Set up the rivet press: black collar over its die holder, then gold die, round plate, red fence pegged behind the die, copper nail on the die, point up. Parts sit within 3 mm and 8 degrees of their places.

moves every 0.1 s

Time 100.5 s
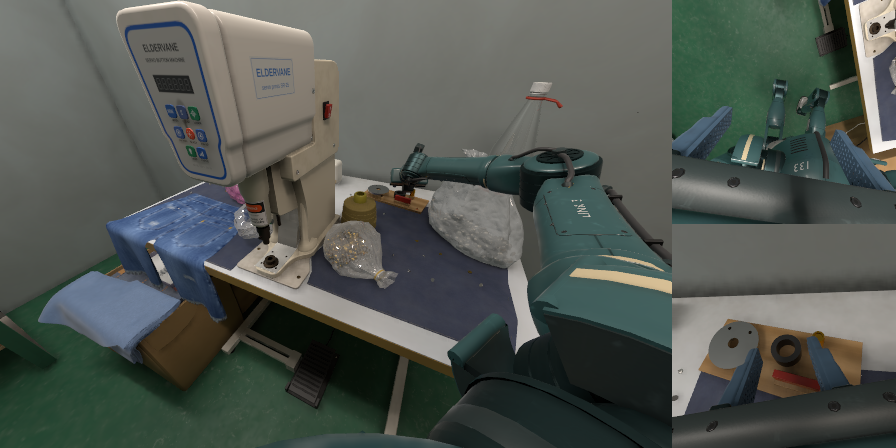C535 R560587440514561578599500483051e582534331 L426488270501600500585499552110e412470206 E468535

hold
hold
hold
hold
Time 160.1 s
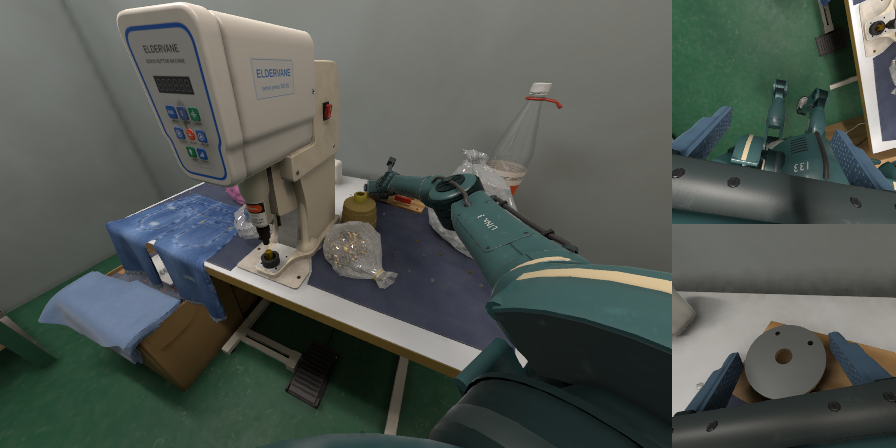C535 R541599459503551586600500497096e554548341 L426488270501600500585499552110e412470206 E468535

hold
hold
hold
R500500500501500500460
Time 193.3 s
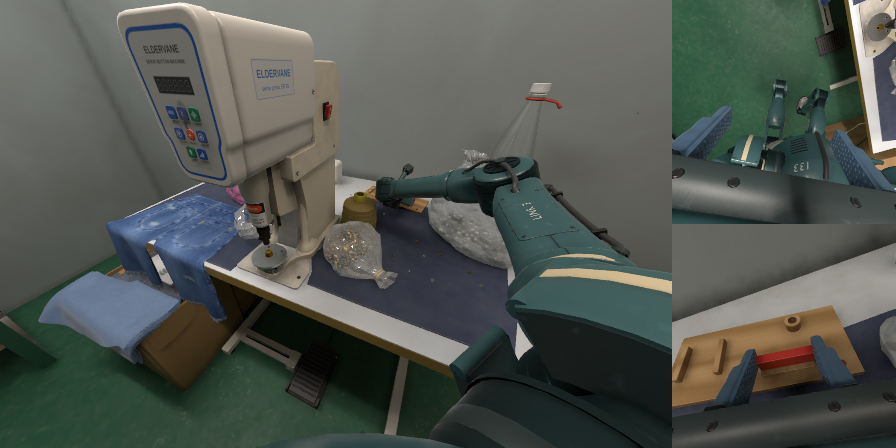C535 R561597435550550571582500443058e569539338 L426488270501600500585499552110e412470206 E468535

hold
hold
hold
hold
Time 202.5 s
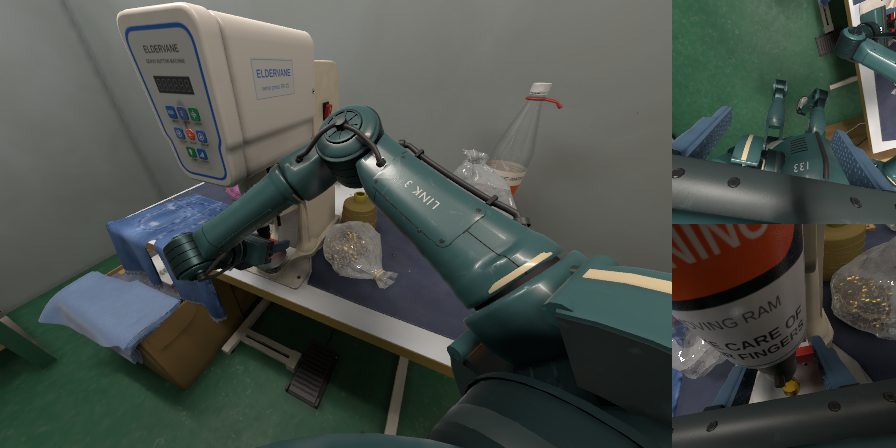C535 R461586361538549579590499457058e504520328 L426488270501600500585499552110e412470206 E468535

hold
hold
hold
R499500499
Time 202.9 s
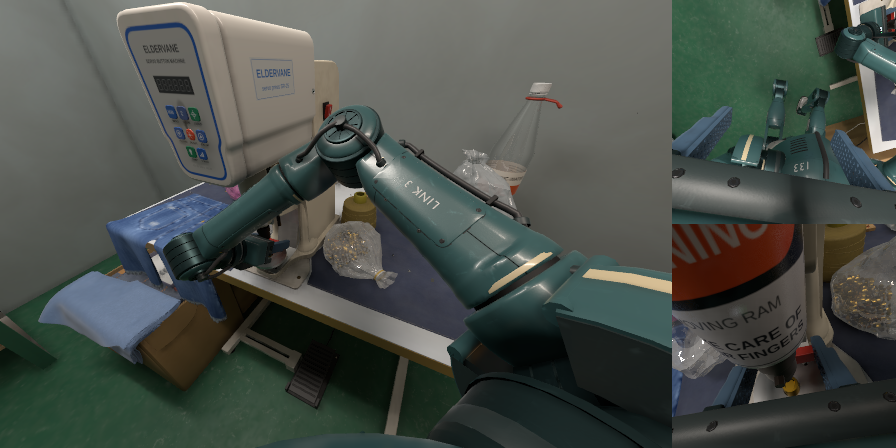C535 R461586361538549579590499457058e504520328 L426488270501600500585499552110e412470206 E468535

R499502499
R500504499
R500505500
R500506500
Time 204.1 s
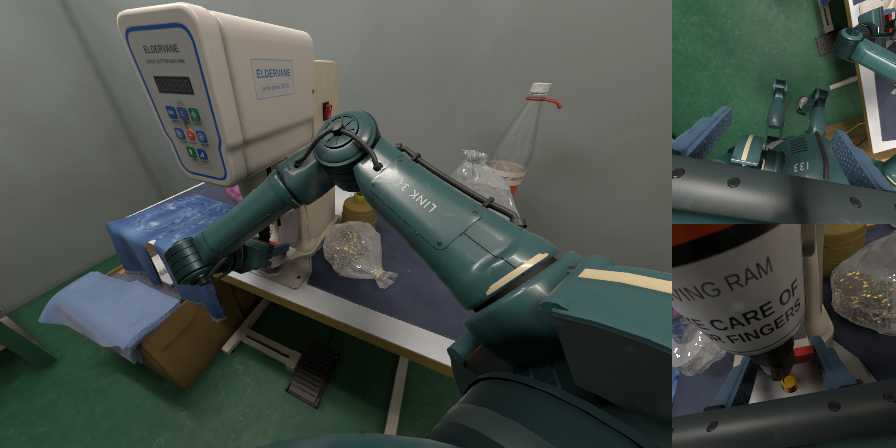C535 R461588361538549579590499457058e503522328 L426488270501600500585499552110e412470206 E468535

hold
R500501500500500500513
hold
hold
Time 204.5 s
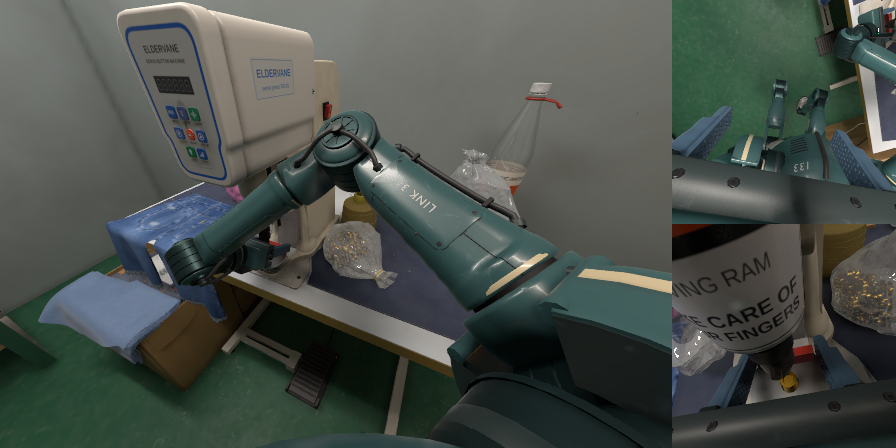C535 R461588361538549579590499457068e503522328 L426488270501600500585499552110e412470206 E468535

R500500500
hold
hold
hold
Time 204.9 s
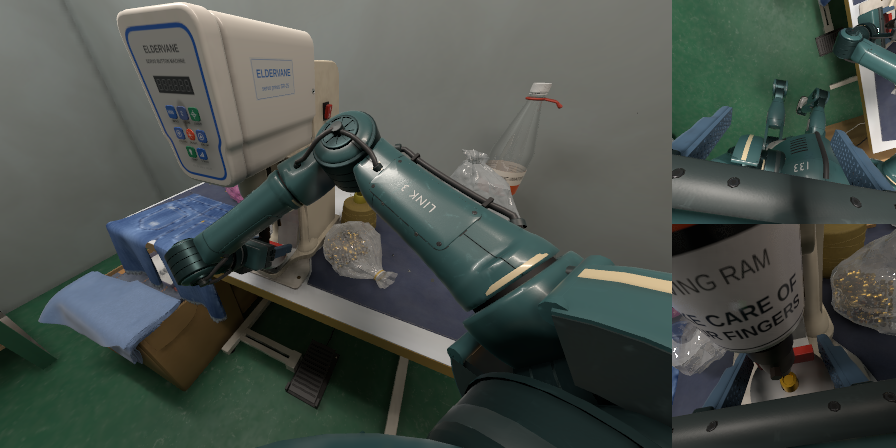C535 R461588361538549579590499457071e503522328 L426488270501600500585499552110e412470206 E468535

hold
hold
hold
hold
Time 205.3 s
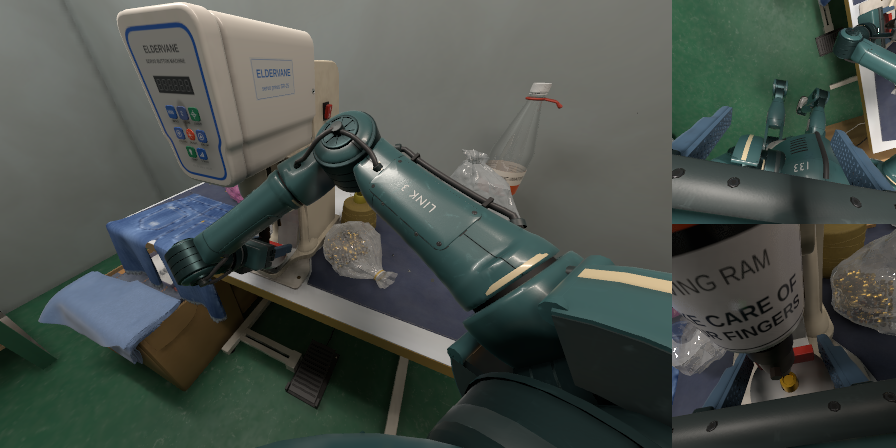C535 R461588361538549579590499457071e503522328 L426488270501600500585499552110e412470206 E468535

hold
hold
hold
hold
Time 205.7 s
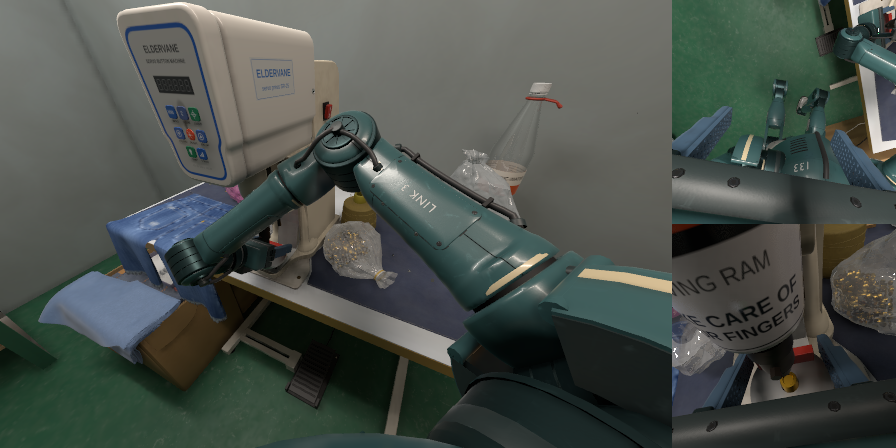C535 R461588361538549579590499457071e503522328 L426488270501600500585499552110e412470206 E468535

hold
hold
hold
hold
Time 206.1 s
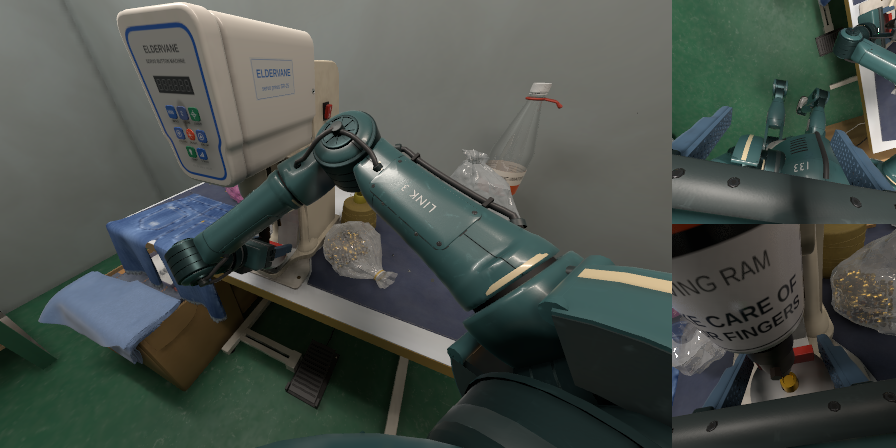C535 R461588361538549579590499457071e503522328 L426488270501600500585499552110e412470206 E468535

hold
hold
hold
hold
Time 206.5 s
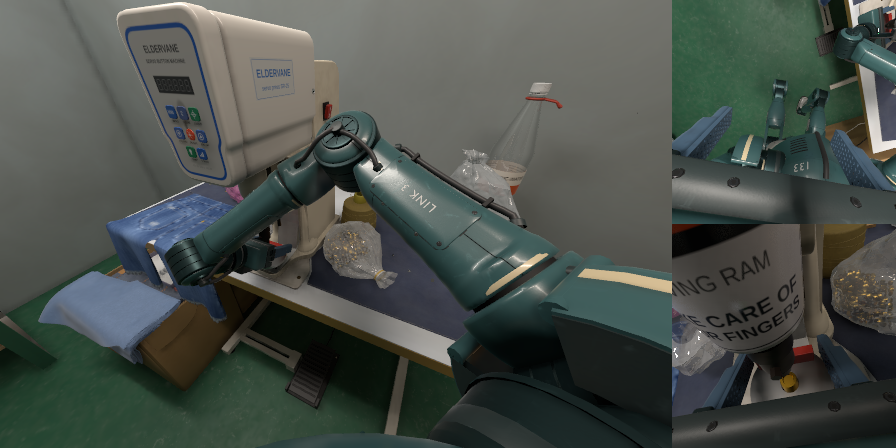C535 R461588361538549579590499457071e503522328 L426488270501600500585499552110e412470206 E468535

hold
hold
hold
hold
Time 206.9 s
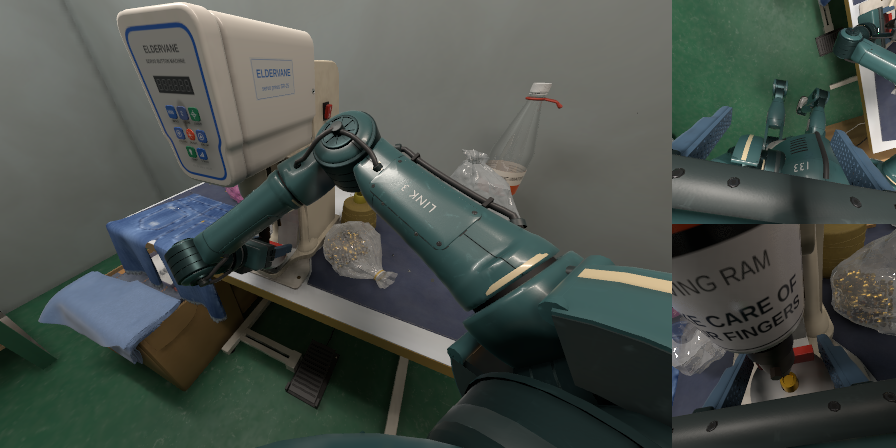C535 R461588361538549579590499457071e503522328 L426488270501600500585499552110e412470206 E468535

hold
hold
hold
hold
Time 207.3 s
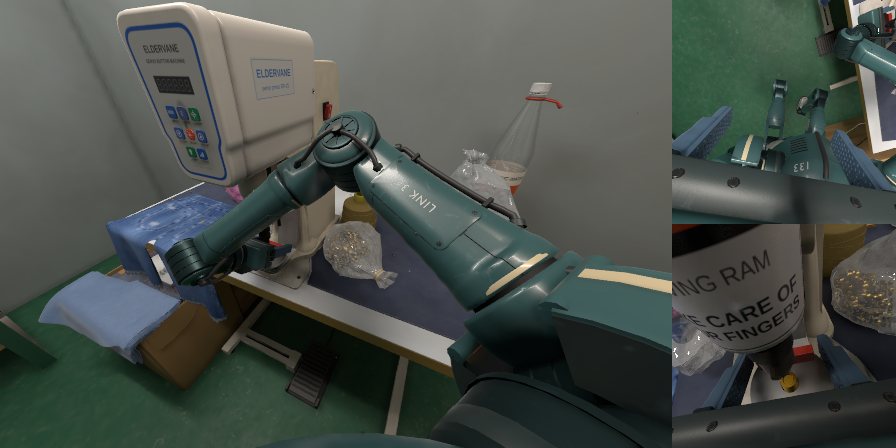C535 R461588361538549579590499457071e503522328 L426488270501600500585499552110e412470206 E468535

hold
hold
hold
hold
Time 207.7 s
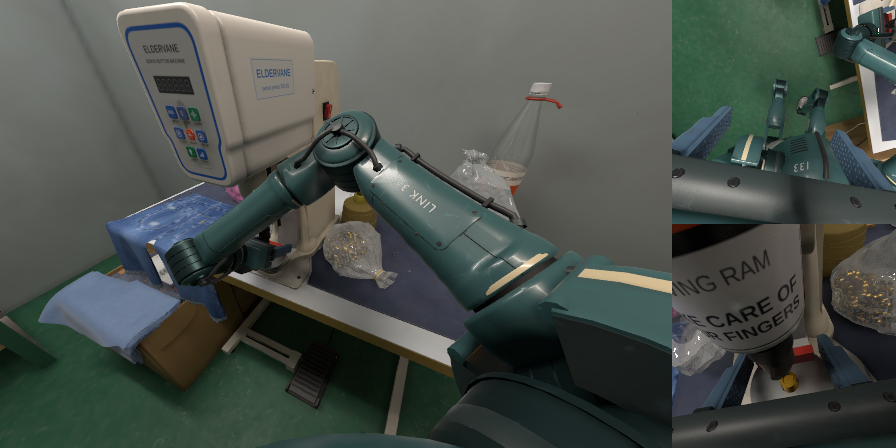C535 R461588361538549579590499457071e503522328 L426488270501600500585499552110e412470206 E468535

hold
hold
hold
hold
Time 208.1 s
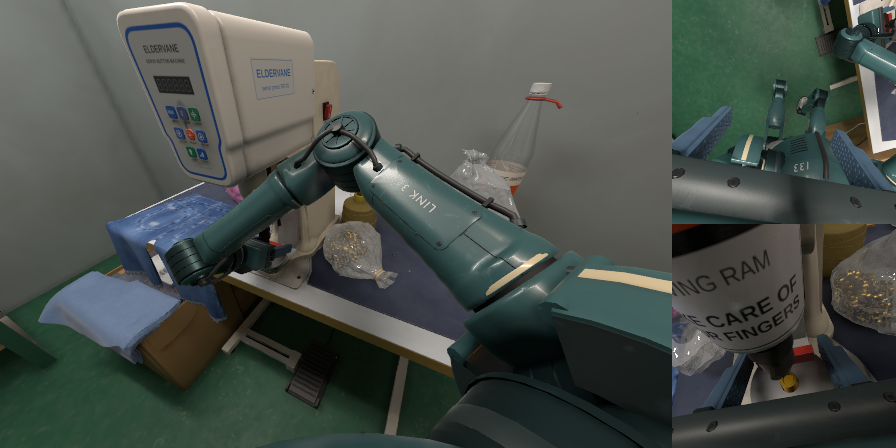C535 R461588361538549579590499457071e503522328 L426488270501600500585499552110e412470206 E468535

hold
hold
hold
hold
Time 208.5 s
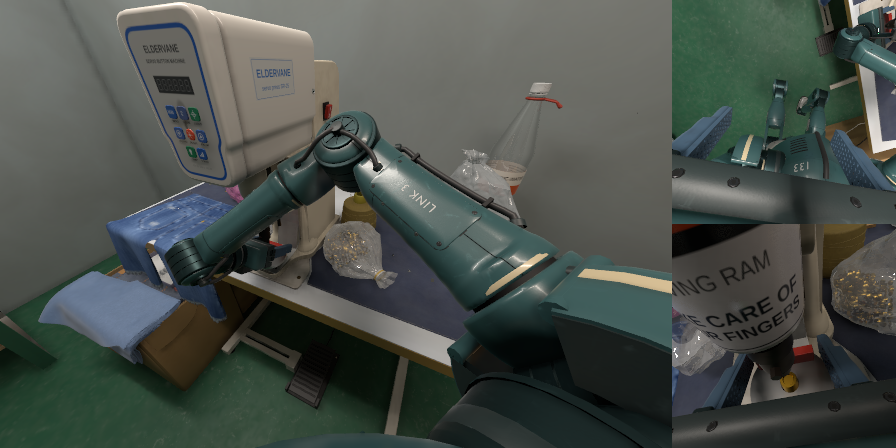C535 R461588361538549579590499457071e503522328 L426488270501600500585499552110e412470206 E468535

hold
hold
hold
hold
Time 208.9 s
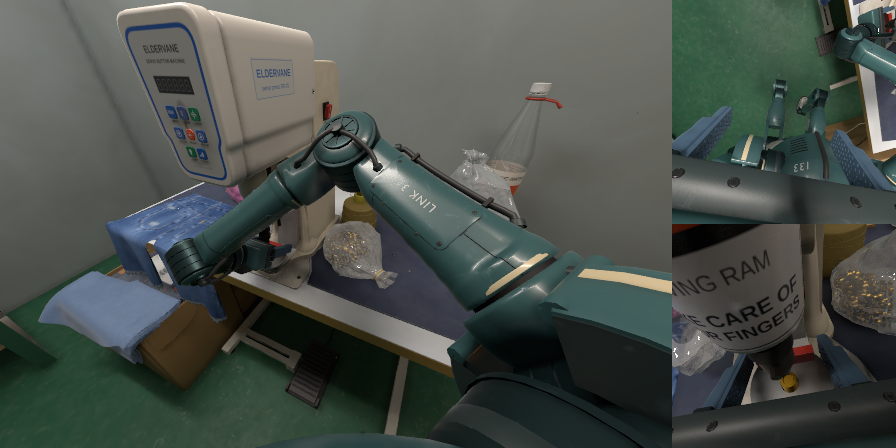C535 R461588361538549579590499457071e503522328 L426488270501600500585499552110e412470206 E468535

hold
hold
hold
hold
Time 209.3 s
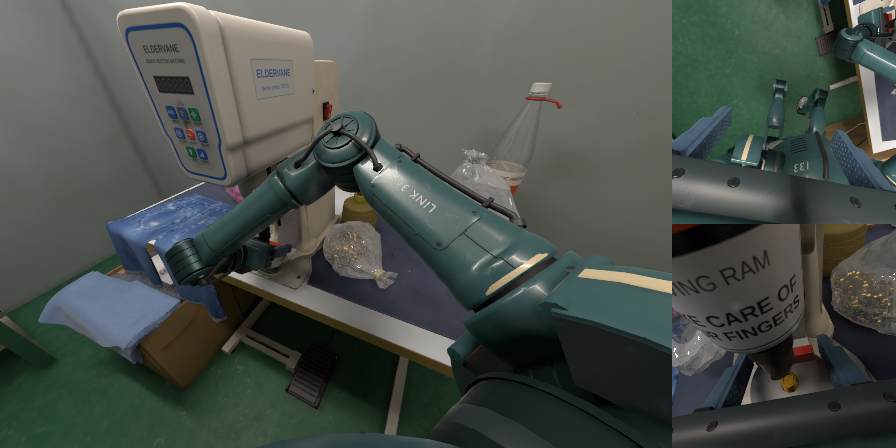C535 R461588361538549579590499457071e503522328 L426488270501600500585499552110e412470206 E468535

hold
hold
hold
hold
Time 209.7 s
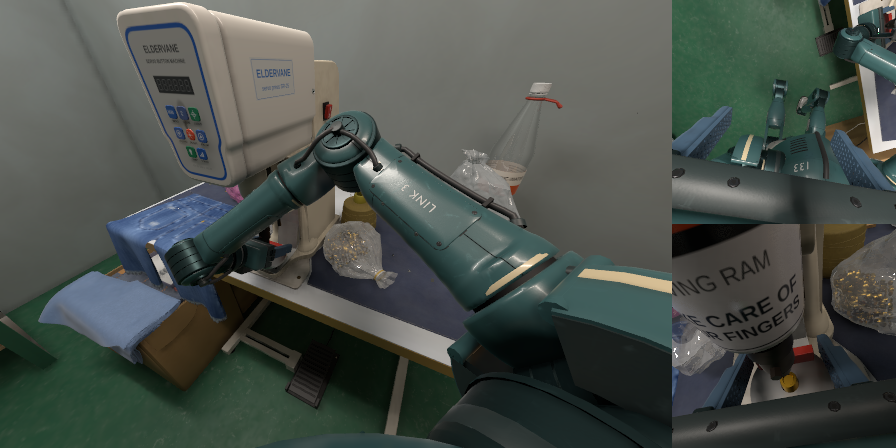C535 R461588361538549579590499457071e503522328 L426488270501600500585499552110e412470206 E468535

hold
hold
hold
hold
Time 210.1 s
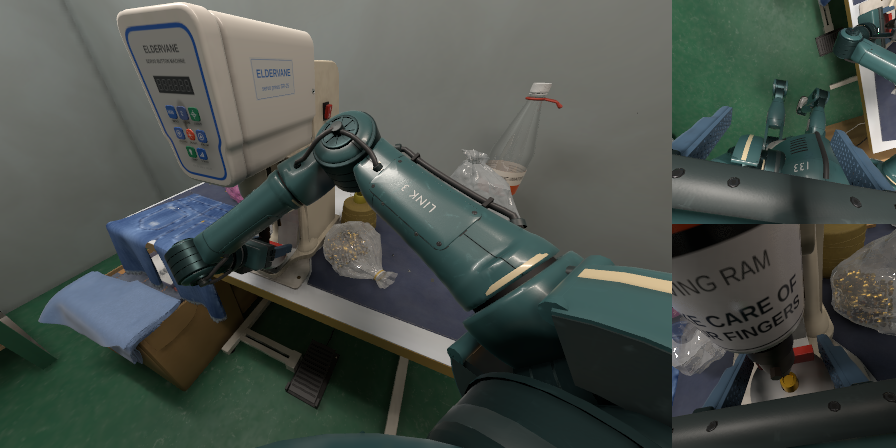C535 R461588361538549579590499457071e503522328 L426488270501600500585499552110e412470206 E468535

hold
hold
hold
hold
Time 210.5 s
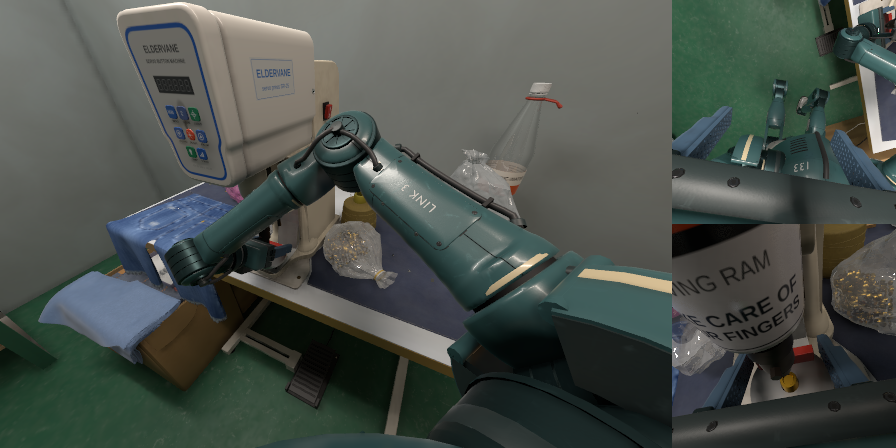C535 R461588361538549579590499457071e503522328 L426488270501600500585499552110e412470206 E468535

hold
hold
hold
hold
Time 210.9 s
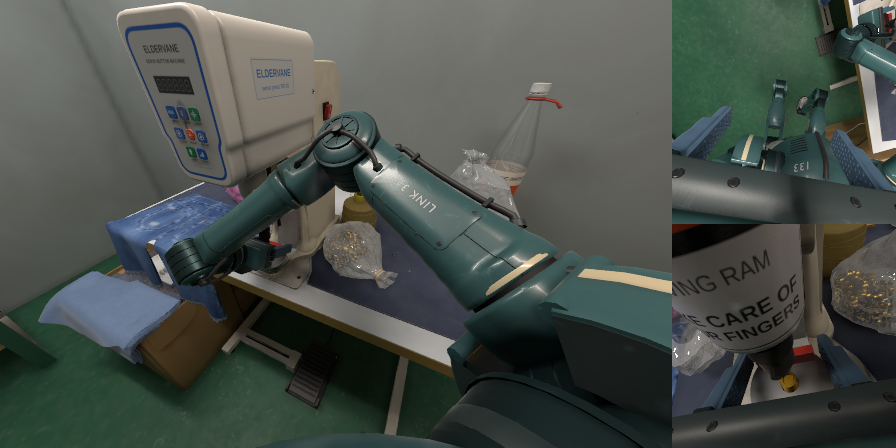C535 R461588361538549579590499457071e503522328 L426488270501600500585499552110e412470206 E468535

hold
hold
hold
hold
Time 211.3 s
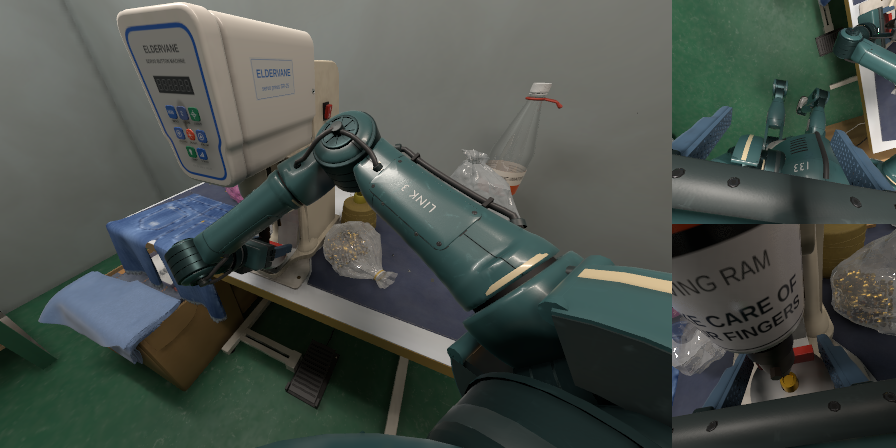C535 R461588361538549579590499457071e503522328 L426488270501600500585499552110e412470206 E468535

hold
hold
hold
hold
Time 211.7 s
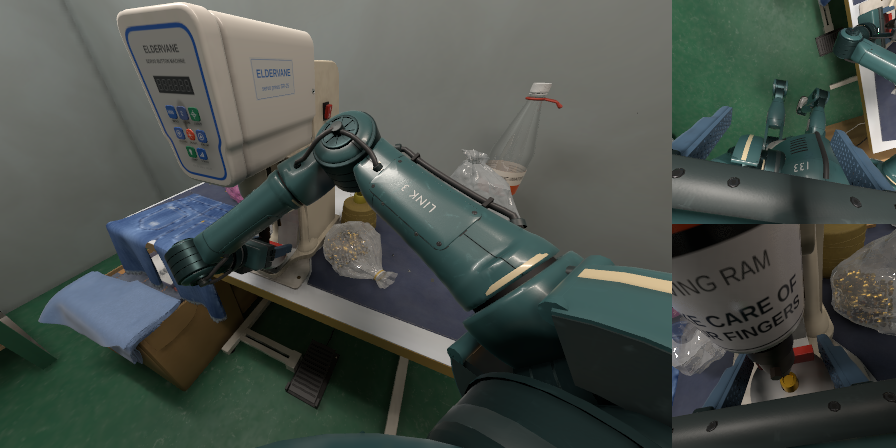C535 R461588361538549579590499457071e503522328 L426488270501600500585499552110e412470206 E468535

hold
hold
hold
hold
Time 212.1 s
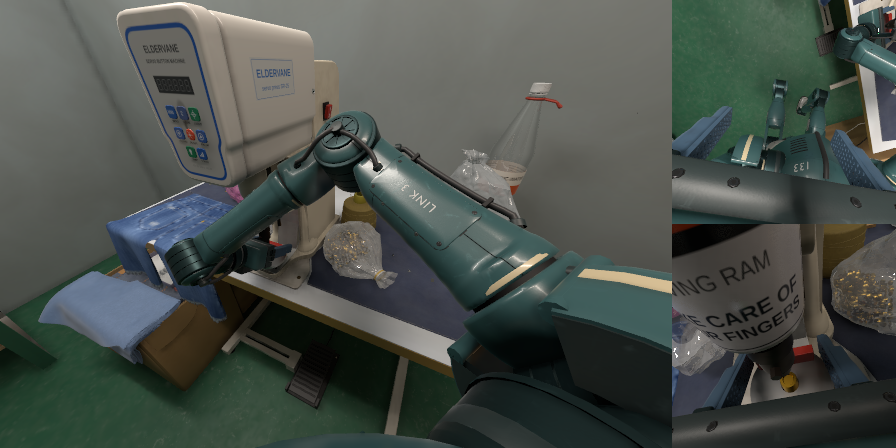C535 R461588361538549579590499457071e503522328 L426488270501600500585499552110e412470206 E468535

hold
hold
hold
hold
